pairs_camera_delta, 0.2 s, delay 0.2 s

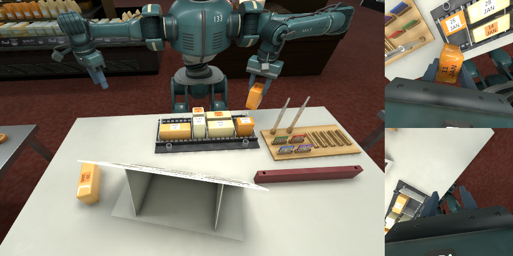R -366 -180 681, 3 68 73, -79 -43 44, 49. L 259 -153 681, 3 69 72, -83 -39 40, 45. Base. Camera 595, -2 -69 -73

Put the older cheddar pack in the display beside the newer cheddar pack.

R: position x=+0 y=+0 z=+0 | L: position x=-33 y=-7 z=-18 rotation rx=+0.8 ry=+24.3 rz=+25.6 grip=-4 | base forward=+0 left=+0 turn_left=+0.0
